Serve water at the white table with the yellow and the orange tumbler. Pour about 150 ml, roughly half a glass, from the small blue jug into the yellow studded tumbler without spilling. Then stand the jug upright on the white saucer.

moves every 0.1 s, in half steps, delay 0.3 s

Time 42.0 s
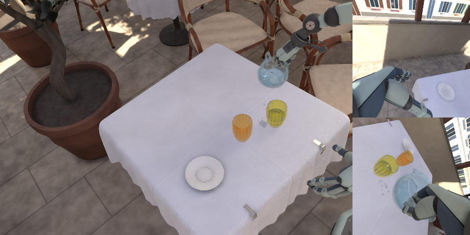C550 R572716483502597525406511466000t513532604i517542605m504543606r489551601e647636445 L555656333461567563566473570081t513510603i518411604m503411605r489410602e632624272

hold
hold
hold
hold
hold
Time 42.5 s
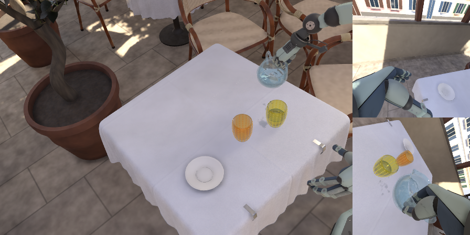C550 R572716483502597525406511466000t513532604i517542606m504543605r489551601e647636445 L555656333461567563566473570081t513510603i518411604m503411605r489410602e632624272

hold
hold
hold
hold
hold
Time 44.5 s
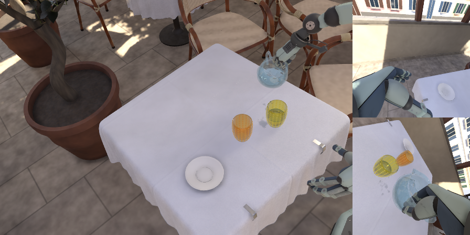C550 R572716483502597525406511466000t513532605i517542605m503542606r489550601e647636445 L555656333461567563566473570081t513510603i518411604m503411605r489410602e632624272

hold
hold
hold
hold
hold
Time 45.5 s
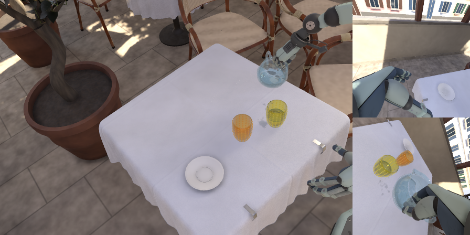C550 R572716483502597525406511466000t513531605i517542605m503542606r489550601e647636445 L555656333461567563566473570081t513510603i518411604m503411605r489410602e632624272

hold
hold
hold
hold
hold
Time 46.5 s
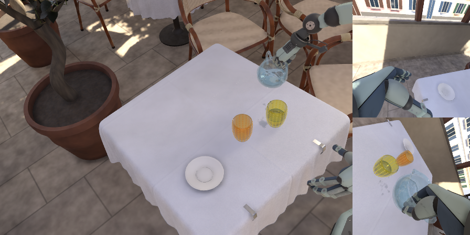C550 R572716483502597525406511466000t513531605i517542605m503542606r489550601e647636445 L555656333461567563566473570081t513510603i518411604m503411605r489410602e632624272

hold
hold
hold
hold
hold
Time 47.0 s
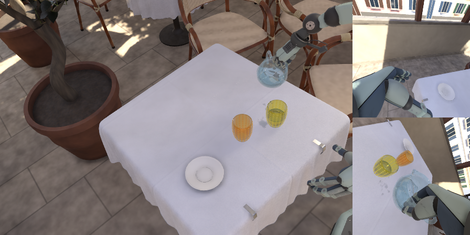C550 R572716483502597525406511466000t513531605i517542605m503542606r489550601e647636445 L555656333461567563566473570081t513510603i518411604m503411605r489410602e632624272

hold
hold
hold
hold
hold
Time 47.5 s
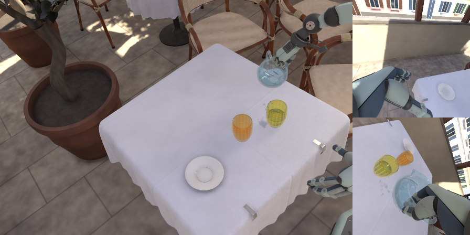C550 R572716483502597525406511466000t513531605i518542606m503542606r489550601e647636445 L555656333461567563566473570081t513510603i518411604m503411605r489410602e632624272

hold
Ri499489495m500496498
hold
hold
hold
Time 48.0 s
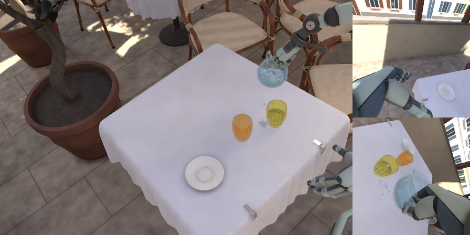C550 R572716483502597525406511466000t513531605i517542605m503542606r489550601e647636445 L555656333461567563566473570081t513510603i518411604m503411605r489410602e632624272

hold
hold
hold
hold
hold
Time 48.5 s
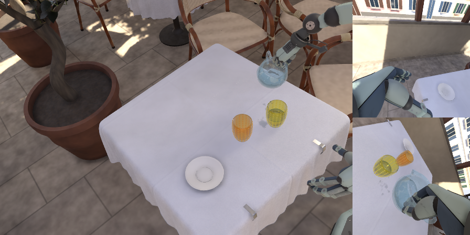C550 R572716483502597525406511466000t513531605i518542605m503542606r489550601e647636445 L555656333461567563566473570081t513510603i518411604m503411605r489410602e632624272

hold
hold
hold
R495496479498502499500
R487494461497506496500
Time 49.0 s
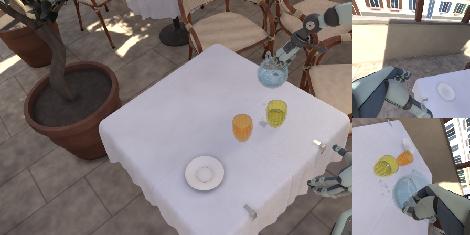C550 R572716483502597525406511466000t513532605i518542605m503542606r489550601e647636445 L555656333461567563566473570081t513510603i518411604m503411605r489410602e632624272

R478494440497508494500
R472492426495510493500
R467492414495512493500
R463492408495514493500
R462494402493516492500
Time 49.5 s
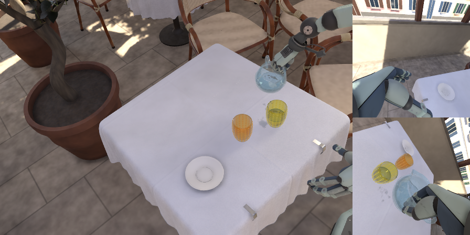C550 R569716474507597523406514470000t513532605i518542605m503542606r489550601e644635441 L555656333461567563566473570081t513510603i518411604m503411605r489410602e632624272

R464494401494516490500
R463492403495514493500
R463494403494514494500
R464496401495514497500
R467500401494514499500
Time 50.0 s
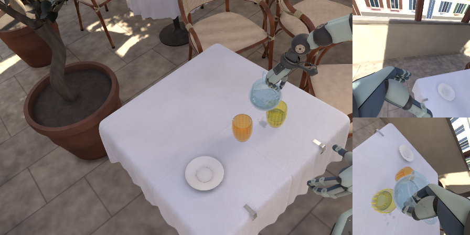C550 R558715447518597516404521483000t513532605i518542605m503542606r489550601e634631427 L555656333461567563566473570081t513510603i518411604m503411605r489410602e632624272

R466502402495514502500
R467508405494512503500t502518493
R469514406495512504500
R469522406494512503500
R471534410495512502500
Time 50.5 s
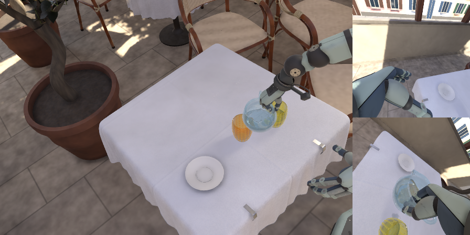C550 R548716422521597508403522494000t513532605i518542605m503542606r490550601e627632415 L555656333461567563566473570081t513510603i518411604m503411605r489410602e632624272

R474548418496512503500
R479566430496510503500
R482576445496508503500
R487576457496506503500
R491568466498504504500
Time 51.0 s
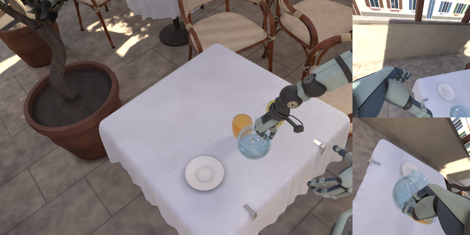C550 R540727400521598502402521503000t512532605i518542605m503542606r489550601e617638405 L555656333461567563566472570081t513510603i518411604m503411605r489410602e632624272

R495556479
R500548491
R501536498
R502524501
R502516501
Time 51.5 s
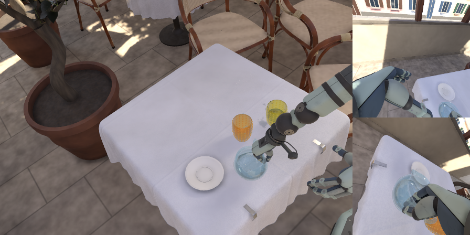C550 R538744392520598500402520506000t512532605i518542605m503542606r489550601e609649401 L555656333461567563566472570081t513510603i518411604m503411605r489410602e632624272

R502510501
hold
R503502499
R503500499500502500500
hold
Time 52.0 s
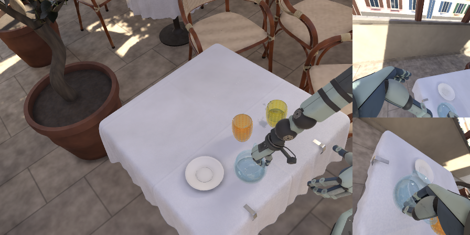C550 R537749392519598500402519506000t513532605i518542605m503542606r489550601e607652401 L555656333461567563566472570081t513510603i518411604m503411605r489410602e632624272

hold
R502498501
hold
hold
R501500503
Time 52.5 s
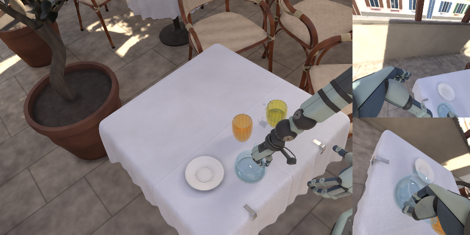C550 R537749392520598499402520507000t513532605i518542605m503542606r489550601e607652400 L555656333461567563566472570081t513510603i518411604m503411605r489410602e632624272

R503500504
R503500504
hold
hold
Rt502515494i499491496
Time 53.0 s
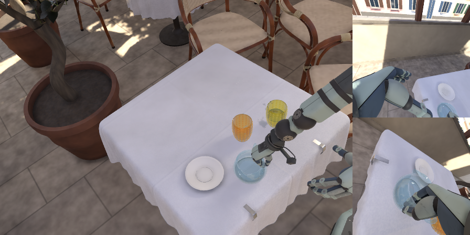C550 R537750392520598499402520507000t513532605i518542605m503542606r489550601e607652401 L555656333461567563566472570081t513510603i518411604m503411605r489410602e632624272

Rt501506498i500496499m500498499
Rt500499500i500501500m500501500r500501500
hold
Ri500503500m500501500
Rt500501500i500502500m500502500r500502500
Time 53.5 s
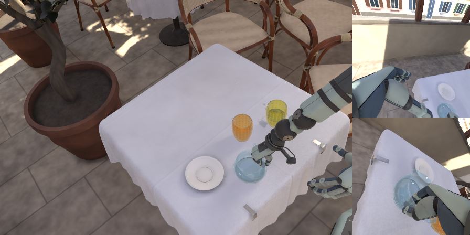C550 R537750392520598499402520507000t512530605i518543606m503543606r489550601e607652401 L555656333461567563566472570081t513510603i518411604m503411605r489410602e632624272

Rt501499500i500506501m500503500r500503500
Rt501496499i500510499m500507500r500506500
Rt501492499i500515498m500511500r500510501
Rt500490499i500514498m501511499r500511501
Rt500493500i500509500m501509500r500509501
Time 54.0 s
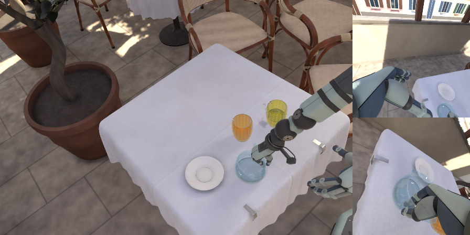C550 R537750392520598500402520507007t513527605i517546607m503547606r489554601e607652401 L555656333461567563566472570081t513510603i518411604m503411605r489410602e632624272

Rt500497500r500504500
Rt500501500m500502500r500501500
R504496502500498509500t500501500r500499500
R504492502500498521500r500498500
R506488501502496530500r500497500e512482516
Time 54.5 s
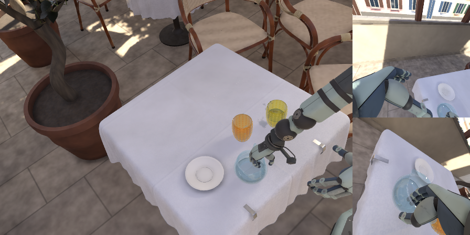C550 R537750392520598499402520507028t513519604i517559605m504559606r489565602e607652401 L555656333461567563566472570081t513510603i518411604m503411605r489410602e632624272

R506486501501496537500r500497500e512484516
R505486503502496539500r500497500
R505486503502496539500r500497500
R506486501500496538500
R506488501500496538500
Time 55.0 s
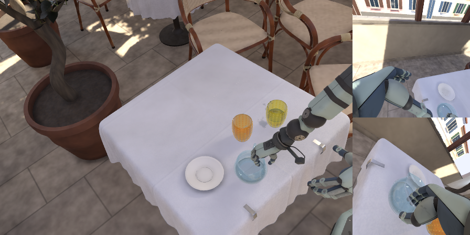C550 R537747393493600501400493504027t513519604i517559605m503559605r489562602e610647403 L555656333461567563566472570081t513510603i518411604m503411605r489410602e632624272

R505490503500496534500
R505492503501498528500
R504494502499500518500
hold
hold
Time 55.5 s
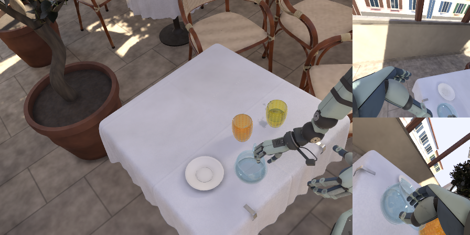C550 R537744393462593501407462501027t513519604i517559605m503559605r489560602e610648405 L555656333461567563566472570081t513510603i518411604m503411605r489410602e632624272

R502498501
hold
R503498499
R505500498
R506500497t500502500i500498500m500497500r500497500
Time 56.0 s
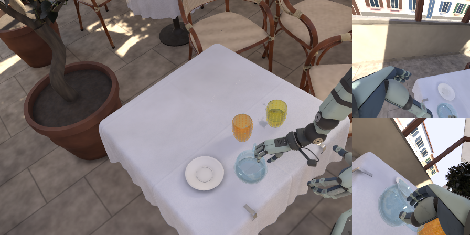C550 R537744394460591500409460501027t513519604i517559605m503559605r489560602e609648405 L555656333461567563566472570081t513510603i518411604m503411605r489410602e632624272

Rt500504500i500496500m500495500r500495500
Rt500504500i500496500m500495500r500495500
Rt500504500i500496500m500495500r500499500
Rt500504500i500496500m500495500r500501500
Rt500504500i500496500m500495500
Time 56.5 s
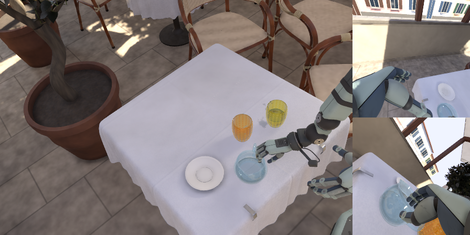C550 R538744393459591500409459501021t513522604i517556605m503555605r489556602e610648405 L555656333461567563566472570081t513510603i518411604m503411605r489410602e632624272

Rt500504500i500496500m500495500
Rt500504500i500495500m500500499
Rt500504500i500495500m500501499
Rt500504500i500495500
Rt500504500i501500500
